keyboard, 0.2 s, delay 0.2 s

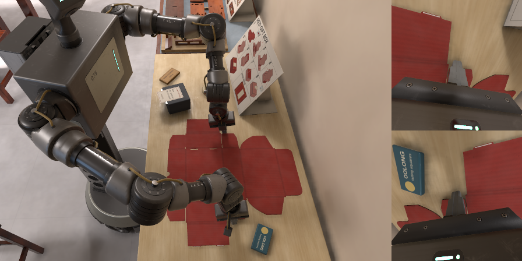R 139 1013 303, 20 98 -7, -98 19 -7, 0. L 128 1013 715, 20 98 8, 98 -20 -1, 0. Base. Camera 1028, 0 82 58, 100 0 0

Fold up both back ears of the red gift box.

R> r11 w3 i7 e2 L> a1 r11 s3 k6 q2
